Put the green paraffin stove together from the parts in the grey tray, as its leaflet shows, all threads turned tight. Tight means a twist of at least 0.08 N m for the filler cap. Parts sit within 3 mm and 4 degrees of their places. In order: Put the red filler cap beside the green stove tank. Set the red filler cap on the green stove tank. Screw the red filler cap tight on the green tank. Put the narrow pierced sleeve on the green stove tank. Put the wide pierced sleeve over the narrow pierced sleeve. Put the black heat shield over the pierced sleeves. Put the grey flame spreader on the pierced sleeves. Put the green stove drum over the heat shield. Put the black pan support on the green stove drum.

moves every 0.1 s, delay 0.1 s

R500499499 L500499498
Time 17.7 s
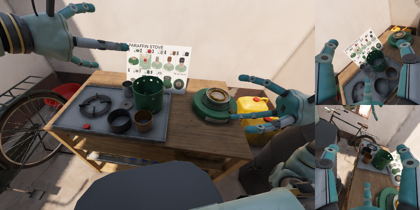C547 R559565309405523523526513595142t500418647i571541647m429541647e609617273 L461531338554534577583495444142t500582647i571459647m429459647e372548279 E490547

R500496499 L499496499
R499489498e500490501 L499489499e500492501
R499480498e500481501 L499480499e500482500
R499471498e501473502 L500471498e501474501
R500469498e502471503 L500469498e501472501
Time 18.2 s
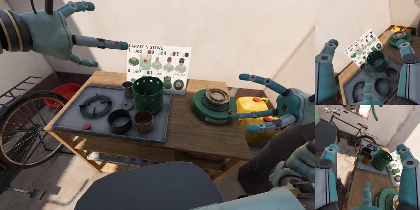C547 R559564308405523523526514595142t500418647i571541647m429541647e609615274 L461531338554535577583495444142t500582647i571459647m429459647e372545279 E490547

R500471499e501473503 L500472498e501475501
R500474499e500475501 L499474499e500477500
R499477499e498478499 L499477499e500479500
R499483499e497482494 L499483498e499483499
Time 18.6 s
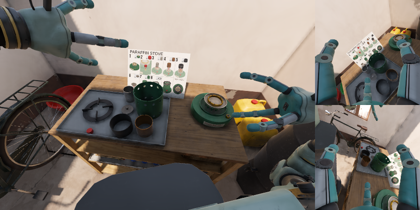C547 R559563308405523523526514595142t500418647i571541647m429541647e610615275 L461529338554535577583495444142t500582647i571459647m429459647e372545279 E490547

hold
hold
hold
L500498499
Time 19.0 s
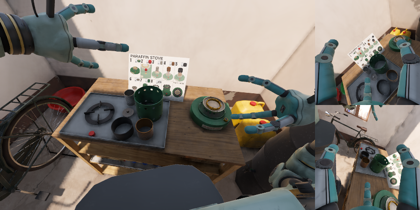C547 R559565309405523523526514595142t500418647i571541647m429541647e609618273 L461532338554535577583495444142t500582647i571459647m429459647e372548279 E490547

hold
hold
B501502502
B505510508
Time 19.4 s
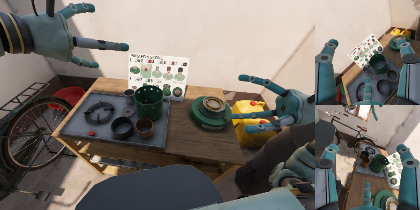C547 R559565309405523523526514595142t500418647i571541647m429541647e609617273 L461531338554535577583495444142t500582647i571459647m429459647e371547279 E490547

B511523517
B517536527
B522547536
B525554541
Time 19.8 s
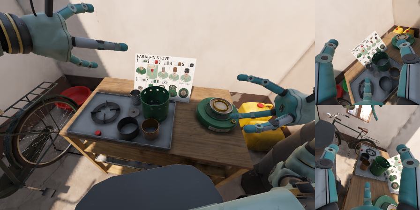C547 R557565309405523523526514596142t500418647i571541647m429541647e601617278 L460531338553535577583496444142t500582647i571459647m429459647e364548277 E490547

B526557543
B525555542
B522549538
B518540530
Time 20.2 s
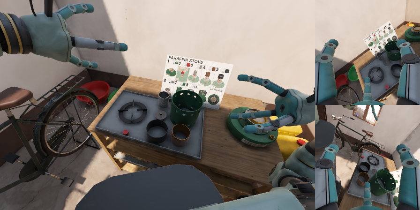C547 R559564308406524523526514595142t500418647i571541647m429541647e608617274 L462532337554534577583495444142t500582647i571459647m429459647e370547277 E490547

B513528522
B507515511
hold
hold
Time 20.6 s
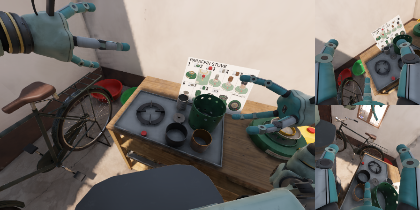C547 R560564308406524523526514595142t500418647i571541647m429541647e611617272 L463531337554534577583495444142t500582647i571459647m429459647e374547279 E490547

hold
hold
hold
hold
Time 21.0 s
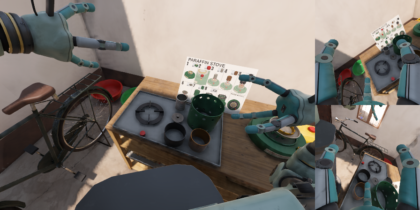C547 R559565309405523523526514595142t500418647i571541647m429541647e608617274 L461531338554535577583496444142t500582647i571459647m429459647e370548279 E490547

hold
hold
hold
E496500
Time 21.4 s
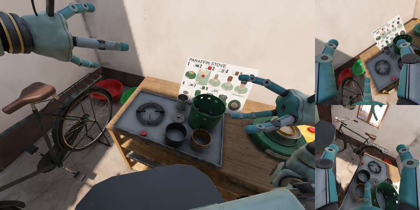C547 R559565309405523523526514595142t500418647i571541647m429541647e609617273 L461531338554535577583495444142t500582647i571459647m429459647e372547279 E490547

L500499499 E476502
E446504
E417506
E404507
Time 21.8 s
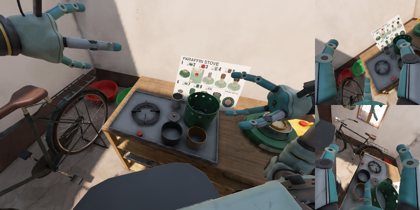C547 R549565315403523511515514598142t500418647i571541647m429541647e603617286 L449531333544535583589495454142t500582647i571459647m429459647e367547263 E483547

E412506
E439504
hold
hold
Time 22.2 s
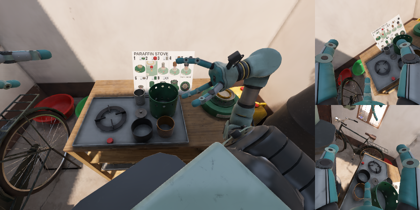C549 R517564327405523478481514597142t500418647i571541647m429541647e578616318 L417531310514535593599495487142t500582647i571459647m429459647e363547217 E463549

hold
hold
hold
hold
R492498498499501497500t500503500i497498500m503498500 L491499490500498500500
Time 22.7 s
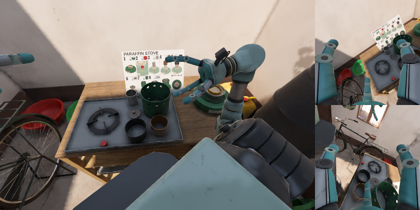C549 R515564328406523476478514597142t500418647i571541647m429541647e576616320 L415531308511535593599495490142t500582647i571459647m429459647e364547214 E462549

R483497497497501493500t500512500i490494500m510494500 L481499482499496500500
R474499496496502490500i490494500m510494500 L470498474499493500500
R470503495496503489500t500510499i491495499m509495499 L465498470499492500500
R467509495495503487500t500507500i491495500m509495500 L460499466499491500500
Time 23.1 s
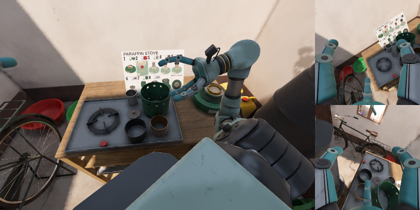C549 R507565327408532476482520596122t500431647i560534647m440534647e574612326 L406531301505536593600495497142t500582647i571459647m429459647e363547202 E462549

R465512495495504486500t500505500i490495500m510495500e487488519 L458499463499490500500
R463516495494504485500t500505500i490494500m510494500 L456499462499489500500
R461517495495505485500t500506500i490494500m510494500 L455499462500489500500
R461520495495505485500t500508500i490494500m510494500 L455499463500489500500
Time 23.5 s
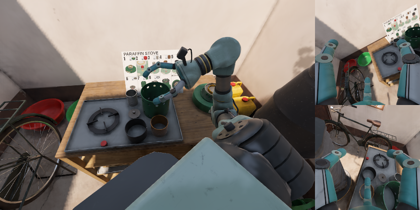C549 R494571326415547478491529595100t500438647i548528647m452528647e569608333 L390531288492536593599495510142t500582647i571459647m429459647e364549183 E462549

R462521496495506485500t500508500i490494500m510494500 L457499464501490500500
R463522496495507485500t500509500i490494500m510494500e473489518 L461498467501490500500
R463522496495507485500t500509500i490494500m510494500 L466499470501491500500
R463523495495507485500t500509500i489494500m511494500 L472499476501493501500
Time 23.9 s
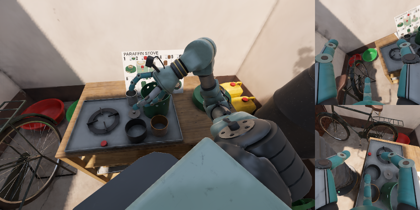C549 R480580325424562480505536593074t500449647i536521647m464521647e561603340 L374531276481535592597495522142t500582647i571459647m429459647e369550166 E462549

R464524496496507485500t500511500i489494500m511494500 L478499481501495501500
R464525496496508485500t500512500i495497500m505497500 L487499489
R465525497496508485500t500512500i496497500m504497500
R465526497497509485500t500509500i499499500m501499500
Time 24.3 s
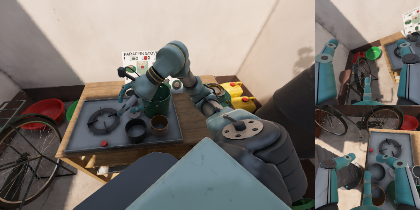C549 R466590324435574483521539590051t500463647i527516647m473516647e548599345 L368531271477535591596495526142t500582647i571459647m429459647e372549159 E462549

R466526497497509486500t500508498i487493496m513493496
R467527496498509486500t500503500i499500500m501500500e465488508 L502498499
R468528496498509486500t500508498i490495497m510495497e468484508
R469529496499509486500t500501501i505503502m495503502e470480509
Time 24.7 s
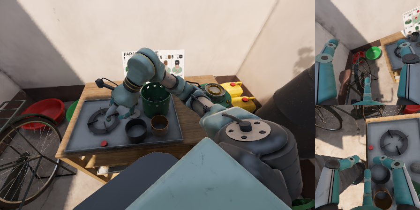C549 R454600323449585487538536585037t500471646i521512646m479512646e535594348 L368531270477535591596495526142t500582647i571459647m429459647e373549159 E462549

R469529496499510486500i504502501m496502501e467481506
R470531497499510486500e466481504
R471532497499510486500e465482502
R473533497500510486500e464483500
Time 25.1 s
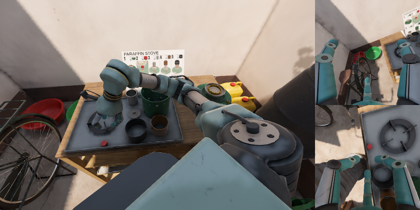C549 R443612322464593491554529579042t500471647i525514647m475514647e523587350 L368531270477534591596495526142t500582647i571459647m429459647e373549159 E462549

R474533497500510486500e463485497
R476535497501510487500e463485495
R478536497501511487500e464488492
R482536498502510488500e466492490
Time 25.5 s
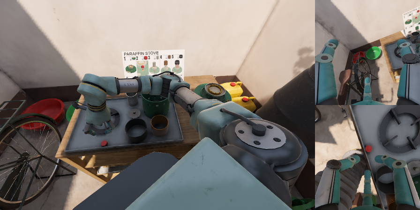C549 R433628321482598495570516570042t500471647i525514647m475514647e510582348 L368531270477535591596495526142t500582647i571459647m429459647e373549159 E462549

R485534498502510489500e468495488
R489531499502508490500
R492528499502508491500
R495525499501506492500e479503488
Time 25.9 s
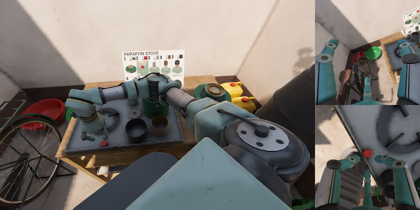C549 R429638320494600499577506563042t500471647i525514647m475514647e499581344 L368531270477535591596495526142t500582647i571459647m429459647e373549159 E462549

R498521499501505494500e483500491
R500512500501503496500e489497495
hold
hold
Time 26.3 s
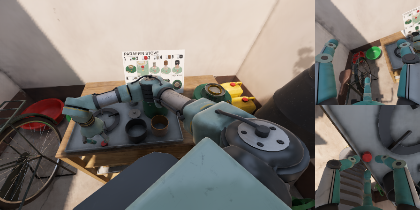C549 R428644320500600500580500559042t500471647i525514647m475514647e495581342 L368531270477534591596495526142t500582647i571459647m429459647e373549159 E462549

hold
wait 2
R502498499 L503498500
L503497500
hold
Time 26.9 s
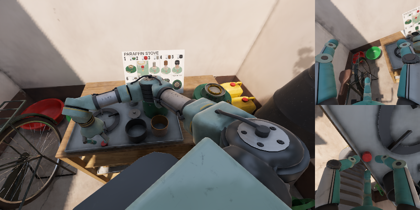C549 R428644320500600500580500559042t500471647i525514647m475514647e495581342 L369531270477535591596495526142t500582647i571459647m429459647e373549159 E462549

R502498500
hold
hold
R502507502
R502517504500501501500
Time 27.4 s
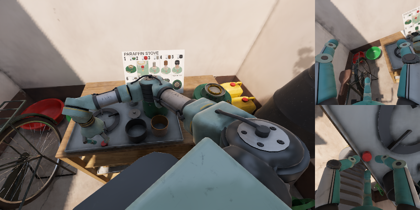C549 R428645321500600500580500559042t500471647i525514647m475514647e495581342 L369531271477534591596495526142t500582647i571459647m429459647e373549160 E462549

R503523504
R502523502
R502517500
R501512499
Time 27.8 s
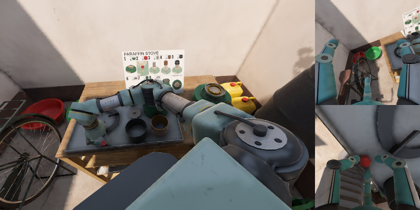C549 R429653321500600500581500559042t500471647i525514647m475514647e496586340 L369531271477535591596495526142t500582647i571459647m429459647e373549160 E462549

R501505500
hold
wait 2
Rt500505500i496498500m504498500
hold
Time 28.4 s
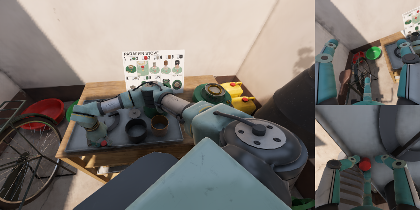C549 R429655321500600500581500559042t500471647i525514647m475514647e497587340 L369531271477535591596495526142t500582647i571459647m429459647e373549160 E462549

Rt500505500i496497500m504497500
Rt500505500i496497500m504497500
Rt500501500i496497500m500499500
Ri495498500
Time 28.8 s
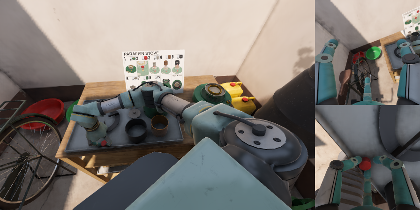C549 R429655321500600500581500559032t500476647i520511647m478513647e497587340 L369531271477534591596495526142t500582647i571459647m429459647e373549160 E462549

Ri495498500m500500499
Ri495498500
Ri495497500
Ri495497500
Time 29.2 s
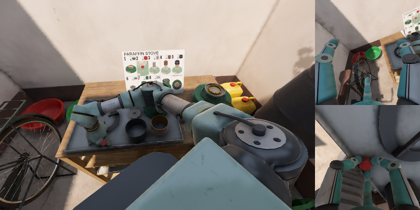C549 R429655321500600500581500559029t500475647i515509647m478513647e497587340 L369531271477535591596495526142t500582647i571459647m429459647e373549160 E462549

Ri495497500
Rt500502499i498499499
Rt500509497i492495495m509494497
Rt500515494i485491490m517490492
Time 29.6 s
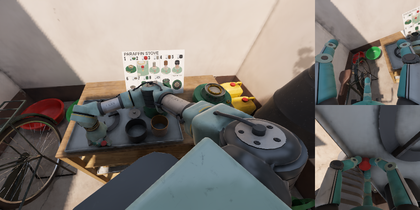C549 R429655321500600500581500559027t500476647i511507647m477513647e497587340 L369531271477534591596495526142t500582647i571459647m429459647e373549160 E462549

Rt500517492i482489487m522487488
Rt500514494i485492491m518489491
Rt500511495i489494493m514490493
Rt500510496i489495494
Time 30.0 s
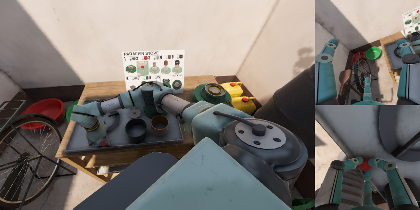C549 R429655321500600500581500559023t500478646i510505645m479513646e497587340 L369531271477535591596495526142t500582647i571459647m429459647e373549160 E462549

hold
hold
R502486500
R505473501
R514461504500501500500
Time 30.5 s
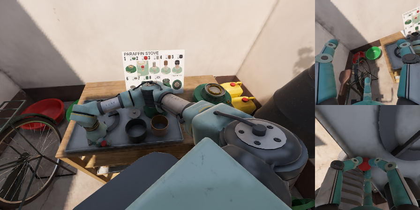C549 R429651322499600500581500559023t500478646i510506645m479513646e497584341 L369531271477535591596495526142t500582647i571459647m429459647e373549160 E462549

R525459507500502500500
R538460512500503500500i488496494m513489493e530480522
R547464516500503500500t500513495i486495493m515488492
R553469518500503499500t500514494i485493491m518487490
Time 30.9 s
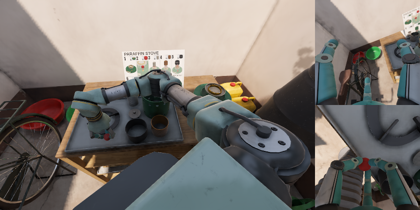C549 R440637326499600500583501556023t500478646i510506645m479513646e508577349 L369531271477534591596495526142t500582647i571459647m429459647e373549160 E462549

R555472519500503499500t500516493i483492490m520486489
R557476519
R558478519500503500500
R559480519499503500500 L502499499
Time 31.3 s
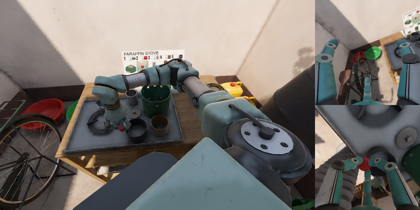C549 R460628333499600501584500554023t500478646i509506645m479513646e527570356 L369531270477534591596495526142t500582647i571459647m429459647e373549159 E462549

R559482519499503500500e561491505
R560484520500503499500
R560486520500503499500t500513494i487495492m517487491
R560487520500503499500t500511495i489496494m515488492
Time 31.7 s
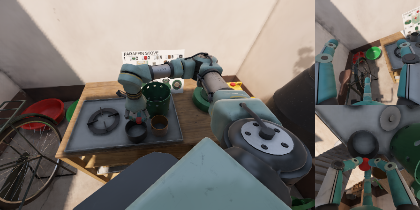C549 R484621341499600500587500550023t500478646i509506645m479513646e550566357 L369531270477534591596495526142t500582647i571459647m429459647e372549159 E462549

R560487520m514488493
R560488520500502500500
R560489520500503500500i490496495
R561490520500503500500
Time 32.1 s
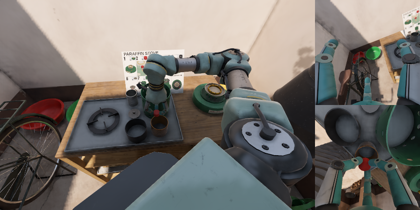C549 R503618347499600500588501548023t500478646i509506645m478512646e574560352 L368531270477534591596495526142t500582647i571459647m429459647e372549159 E462549

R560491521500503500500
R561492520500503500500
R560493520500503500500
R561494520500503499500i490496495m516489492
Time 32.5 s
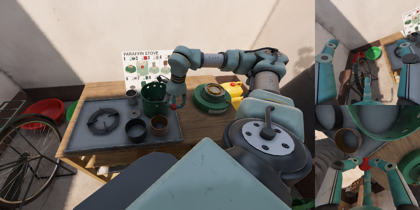C549 R525615355499600500590501544023t500478646i509506646m478512646e594555340 L368531271477534591596495526142t500582647i571459647m429459647e372549159 E462549

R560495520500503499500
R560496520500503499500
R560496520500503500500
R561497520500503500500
